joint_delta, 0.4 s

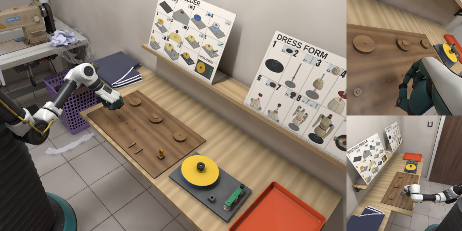R joints 11 8 98 -28 -96 67, 430 -374 74, 0 0 -100, 28 -96 0, 3, tips 18 33 106, 18 58 108, 7 45 63, -10 42 56, -22 41 51. Torso joints 435. Base. Camera -416 -923 919, 72 22 -66, 35 -93 8

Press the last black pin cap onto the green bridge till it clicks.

R499504499505501502497t500503498i501494497m500500500r499502499l500501499 B500467471
